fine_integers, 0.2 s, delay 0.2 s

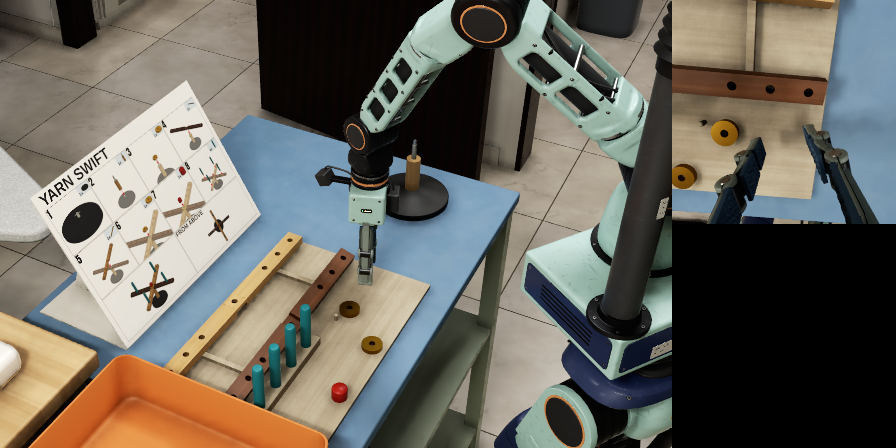R 364 290 56, -1 0 -100, 82 -57 -1, 50. Base. Camera -788 954 1191, 70 -36 -62, -46 -89 1
36353,28953,5597,-27760,-14632,64,5045,0,0,0

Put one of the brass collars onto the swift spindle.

36047,29214,6400,-27763,-14627,68,5045,6,-9,-4
